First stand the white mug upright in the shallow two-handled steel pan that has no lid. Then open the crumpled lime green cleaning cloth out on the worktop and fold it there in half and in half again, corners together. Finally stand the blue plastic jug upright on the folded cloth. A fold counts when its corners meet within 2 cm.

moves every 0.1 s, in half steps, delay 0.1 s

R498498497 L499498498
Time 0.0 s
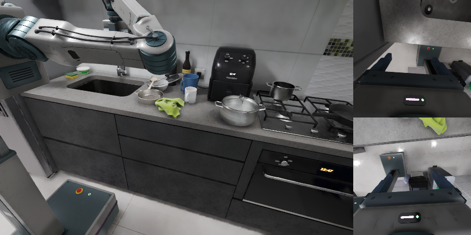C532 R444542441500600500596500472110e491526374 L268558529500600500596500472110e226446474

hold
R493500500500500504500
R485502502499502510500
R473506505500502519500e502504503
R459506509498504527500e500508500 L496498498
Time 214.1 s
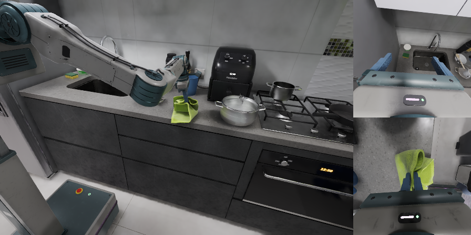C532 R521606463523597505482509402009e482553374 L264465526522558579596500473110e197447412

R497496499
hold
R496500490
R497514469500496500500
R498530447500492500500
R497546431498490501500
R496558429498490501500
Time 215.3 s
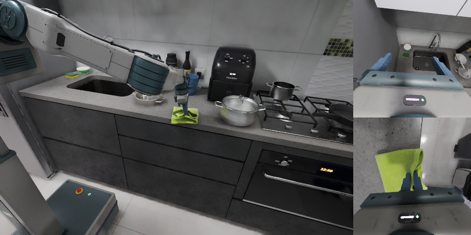C532 R521622450522597505488508401009e483543364 L264465527522558579596500473110e197447412

R497512495
R498502497
hold
hold
hold
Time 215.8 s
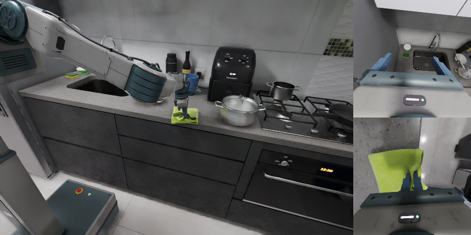C532 R521625449522597506489508401009e482545364 L264465527522558579596500473110e197447412

R499474503
R498450508500502500500
R498424523
R495420529500504500500
R494452518
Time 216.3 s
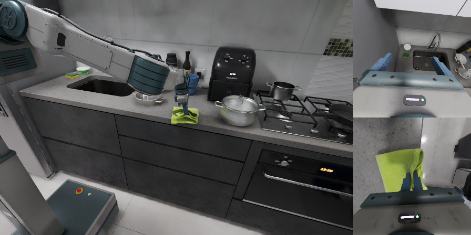C532 R521618451522597505488508401009e484539365 L264465526522558579596500473110e197447412

R494498499
R497536483500502500500
R498554478
R497554480
R496546486
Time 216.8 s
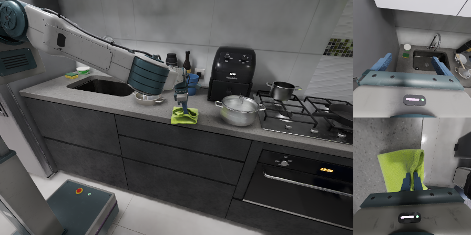C532 R520620451522597505486508401009e484540365 L264465527522558579596500473110e197447412

R496530493
hold
hold
hold
R499498498
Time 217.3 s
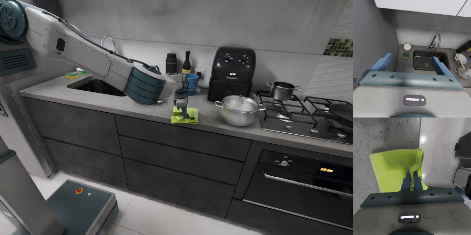C532 R520625450522597505486508401009e482547364 L264465527522558579596500473110e197447412

hold
hold
R499498498500500500510
R499498498500500500509
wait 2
R497496499500500500497
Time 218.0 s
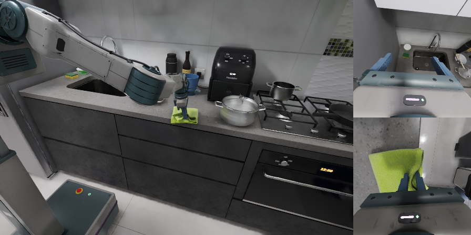C532 R520625450522597505486508401019e482547364 L264465527522558579596500473110e197447412

hold
hold
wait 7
R499494498
R499492498502500499492
R499492498502500499492
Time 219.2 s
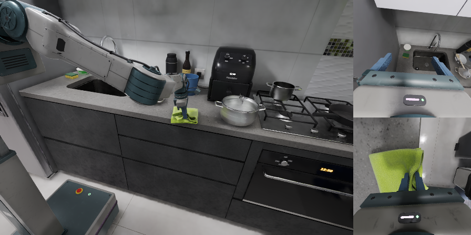C532 R520625450522597505486508401016e482547364 L264465527522558579596500473110e197447412

R498494497500500500492
R498496497500500500495
R499496498500500500495
R499496498500500500495
hold
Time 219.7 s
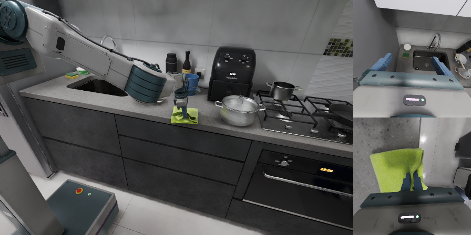C532 R520625450522597505486509401009e482545364 L264465527522558579596500473110e197447412

hold
R497492499
R498472504
R497448514500502500500
R492426533500506500500
R487416548500510500500
R486420556500512500500
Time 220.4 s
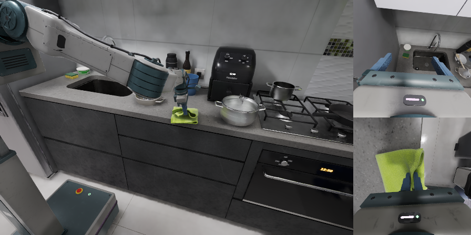C532 R520617453522597505485508402008e484542366 L264465526522558579596500473110e197447412

R485432552500510500500
R489456535
R493474519
hold
hold
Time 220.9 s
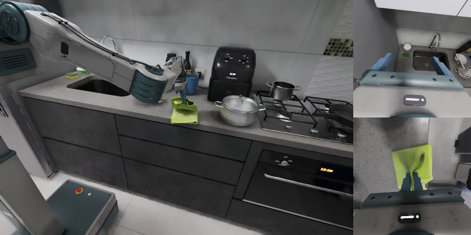C532 R518607461522597504480508402008e483549372 L264465527522558579596500473110e197447412

hold
R499498498500502500500
R499498498
hold
hold
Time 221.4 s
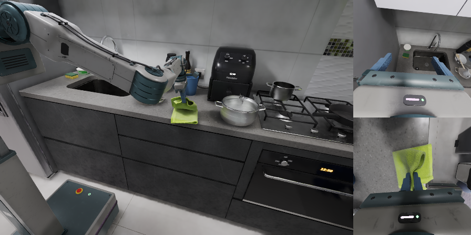C532 R518607461522597504479508403008e483549372 L264465526522558579596500473110e197447412

R497512483
R497528469502504499500
R495546458
R496556455500506500500
R494562464
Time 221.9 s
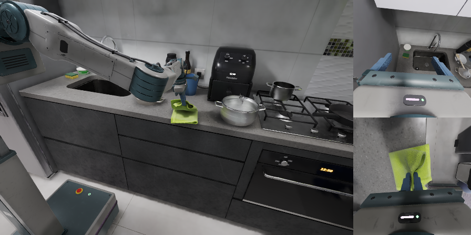C532 R518611458523597504478509403008e483546369 L264465527522558579596500473110e197447412

R495560473500504500500
R496554482
R497544488
R497528492
hold
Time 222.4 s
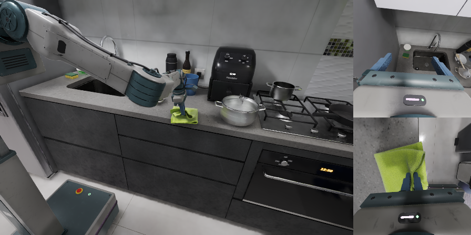C532 R517622453522597503476509403008e481550366 L264465527522558579596500473110e197447412

hold
hold
hold
R499498498500500500514
hold
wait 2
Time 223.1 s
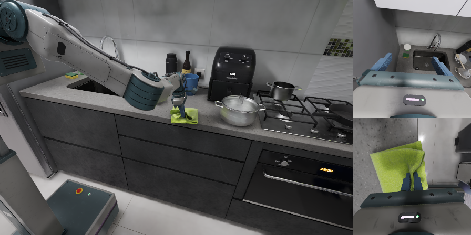C532 R517625452523597503476509403008e480552366 L264465527522558579596500473110e197447412

hold
hold
hold
hold
hold
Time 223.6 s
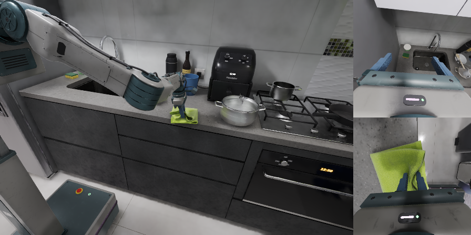C532 R517625452523597503476509403022e480552366 L264465527522558579596500473110e197447412

hold
R497496499
R497494499
R497490499
R499488498
R499486498
R499488498
hold
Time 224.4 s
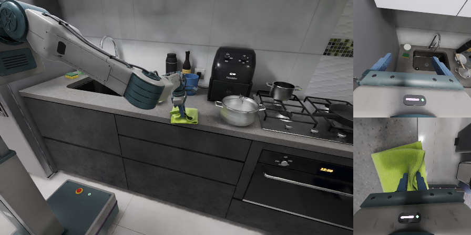C532 R517623452523597503476509403022e481551366 L264465527522558579596500473110e197447412

hold
R497496499
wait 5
R497496499
hold
hold
R499496498500500500540
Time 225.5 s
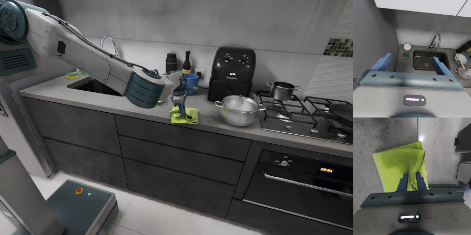C532 R517623453523597503476509403022e481550366 L264465527522558579596500473110e197447412

R499496498500500500540
R499496498500500500540
R498496497500500500540
R498498497500500500540
R498498497500500500525
R497498499
hold
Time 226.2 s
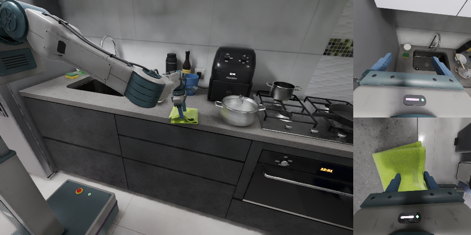C532 R517623453522597503476508403062e481550366 L264465527522558579596500473110e197447412

hold
hold
hold
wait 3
R497494492
R497488480
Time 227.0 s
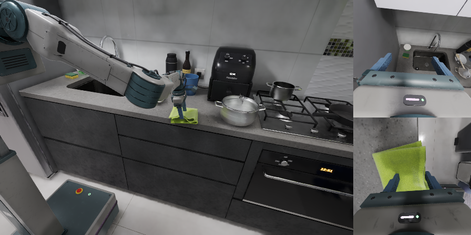C532 R517623453522597503476508403070e481550366 L264465527522558579596500473110e197447412

R495474473497502499500
R493456478496502500500
R490442487492502503500
R487442501488502503500
R485452507486504504500
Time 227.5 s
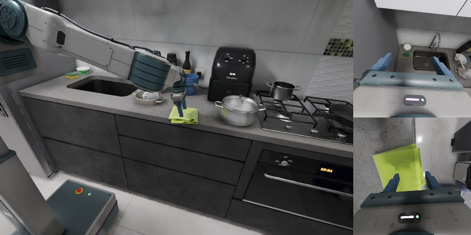C532 R516616449522598500475506403070e485537365 L264465526522558579596500473110e197447412

R488470507
R493484504
hold
hold
hold
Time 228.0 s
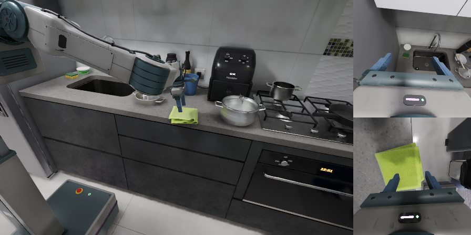C532 R515612451520598494474500404070e485540367 L264465527522558579596500473110e197447412

hold
R490500499500490504496
R482504497503482508490
R472508496502470515500
R465510493502462518484
